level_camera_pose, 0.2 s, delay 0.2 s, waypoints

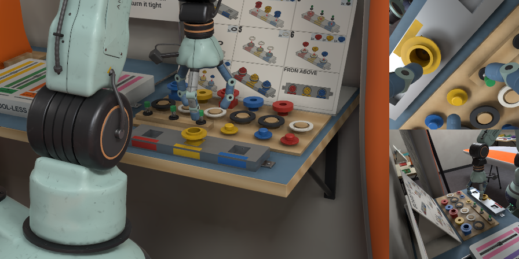R -6 499 1247, 0 100 0, 30 0 96, 77, tips 0 -47 147, 40 23 147, -40 23 147. Camera 1431, -2 41 91, 100 4 0
R498625562500600500530500596077t500500500i500500500m500500500

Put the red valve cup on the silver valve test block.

R510625594500600500530500595079t500499500i501501500m499500500
